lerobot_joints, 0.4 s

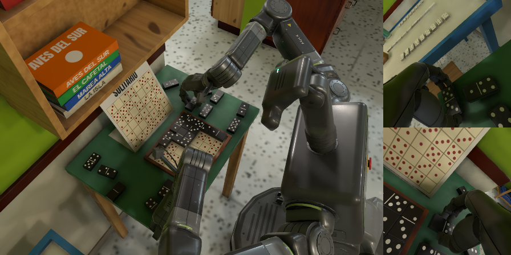R joints 130 49 -96 129 65 -90 92, 530 -176 18, 0 0 -100, 97 -23 0, 23, tips 15 27 124, 23 65 125, 6 66 125, -10 40 63, -21 39 57. L joints 152 40 -119 131 94 -104 154, 453 239 18, 0 0 -100, -28 -96 0, 53, tips 15 -9 124, 24 -78 125, 6 -78 125, -10 -40 66, -21 -39 60. Torso joints 54. Base. Camera 301 473 877, 19 -53 -83, -94 -34 0
{"right_j1.pos": 129.9, "right_j2.pos": 49.2, "right_j3.pos": -95.6, "right_j4.pos": 128.6, "right_j5.pos": 65.3, "right_j6.pos": -90.4, "right_j7.pos": 92.5, "right_grip.pos": 24, "right_thumb_x.pos": 15.0, "right_thumb_y.pos": 27.0, "right_thumb_z.pos": 124.1, "right_index_x.pos": 23.5, "right_index_y.pos": 65.3, "right_index_z.pos": 125.5, "right_middle_x.pos": 6.4, "right_middle_y.pos": 65.6, "right_middle_z.pos": 125.1, "right_ring_x.pos": -10.0, "right_ring_y.pos": 40.0, "right_ring_z.pos": 63.3, "right_little_x.pos": -20.9, "right_little_y.pos": 39.0, "right_little_z.pos": 56.8, "left_j1.pos": 151.8, "left_j2.pos": 40.4, "left_j3.pos": -119.1, "left_j4.pos": 130.5, "left_j5.pos": 94.4, "left_j6.pos": -103.9, "left_j7.pos": 153.9, "left_grip.pos": 56, "left_thumb_x.pos": 15.2, "left_thumb_y.pos": -9.4, "left_thumb_z.pos": 124.4, "left_index_x.pos": 23.8, "left_index_y.pos": -77.7, "left_index_z.pos": 125.5, "left_middle_x.pos": 6.3, "left_middle_y.pos": -77.9, "left_middle_z.pos": 125.2, "left_ring_x.pos": -9.7, "left_ring_y.pos": -40.0, "left_ring_z.pos": 65.8, "left_little_x.pos": -21.3, "left_little_y.pos": -38.8, "left_little_z.pos": 59.7, "t1.pos": 53.9, "forward.pos": 0.0, "left.pos": 0.0, "turn_left.pos": 0.0}

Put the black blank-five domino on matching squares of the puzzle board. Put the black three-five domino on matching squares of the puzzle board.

{"right_j1.pos": 131.5, "right_j2.pos": 49.1, "right_j3.pos": -93.7, "right_j4.pos": 127.8, "right_j5.pos": 68.2, "right_j6.pos": -91.2, "right_j7.pos": 90.8, "right_grip.pos": 9, "right_thumb_x.pos": 16.1, "right_thumb_y.pos": 41.5, "right_thumb_z.pos": 120.5, "right_index_x.pos": 22.7, "right_index_y.pos": 58.4, "right_index_z.pos": 123.5, "right_middle_x.pos": 6.0, "right_middle_y.pos": 58.5, "right_middle_z.pos": 123.0, "right_ring_x.pos": -10.0, "right_ring_y.pos": 40.0, "right_ring_z.pos": 59.7, "right_little_x.pos": -20.3, "right_little_y.pos": 39.1, "right_little_z.pos": 53.9, "left_j1.pos": 153.3, "left_j2.pos": 40.8, "left_j3.pos": -118.0, "left_j4.pos": 130.0, "left_j5.pos": 96.1, "left_j6.pos": -105.1, "left_j7.pos": 152.6, "left_grip.pos": 38, "left_thumb_x.pos": 16.3, "left_thumb_y.pos": -27.2, "left_thumb_z.pos": 122.2, "left_index_x.pos": 23.6, "left_index_y.pos": -70.3, "left_index_z.pos": 124.2, "left_middle_x.pos": 6.3, "left_middle_y.pos": -68.9, "left_middle_z.pos": 123.1, "left_ring_x.pos": -9.6, "left_ring_y.pos": -40.3, "left_ring_z.pos": 60.7, "left_little_x.pos": -20.1, "left_little_y.pos": -39.7, "left_little_z.pos": 54.5, "t1.pos": 54.0, "forward.pos": 0.1, "left.pos": 0.1, "turn_left.pos": 0.0}
